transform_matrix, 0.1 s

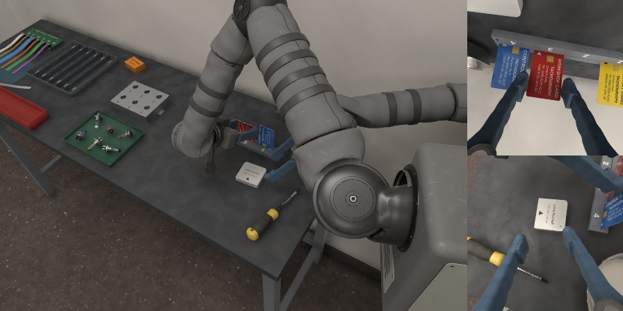R 316 394 79, 0 58 -82, 100 0 -1, 56. L 439 503 80, 75 -31 -59, 37 93 -1, 53. Camera -304 311 868, 62 19 -76, 20 -98 -8
right matrix: 0.005 1.000 -0.003 0.316 0.817 -0.002 0.576 0.394 0.576 -0.005 -0.817 0.079; gripper: 0.056
left matrix: -0.551 0.371 0.748 0.439 0.211 0.928 -0.305 0.503 -0.808 -0.010 -0.590 0.080; gripper: 0.053

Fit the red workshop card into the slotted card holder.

right matrix: 0.005 1.000 -0.003 0.316 0.817 -0.002 0.576 0.394 0.576 -0.006 -0.817 0.079
left matrix: -0.586 0.371 0.721 0.443 0.224 0.929 -0.296 0.502 -0.779 -0.011 -0.627 0.076; gripper: 0.048
